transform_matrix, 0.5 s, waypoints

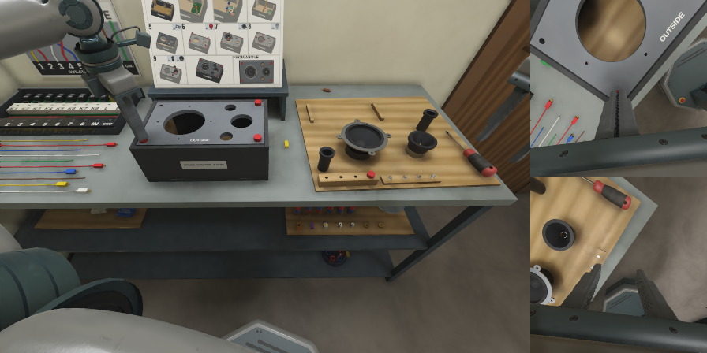R 650 -319 980, 0 0 -100, -70 -72 0, 62. L 442 465 953, 1 1 -100, -41 -91 -1, 3. Base. Camera 123 25 1324, 61 22 -76, 34 -94 0
right matrix: 0.718 -0.696 0.001 0.650 -0.696 -0.718 0.000 -0.319 0.001 -0.001 -1.000 0.980; gripper: 0.062
left matrix: 0.912 -0.411 0.006 0.442 -0.411 -0.912 0.006 0.465 0.003 -0.008 -1.000 0.953; gripper: 0.003
base: 0.000 0.000 0.000

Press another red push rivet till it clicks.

right matrix: 0.718 -0.696 -0.001 0.651 -0.696 -0.718 0.000 -0.333 0.000 0.001 -1.000 0.979
left matrix: 0.912 -0.411 0.000 0.442 -0.411 -0.912 -0.004 0.463 0.002 0.004 -1.000 0.954; gripper: 0.006
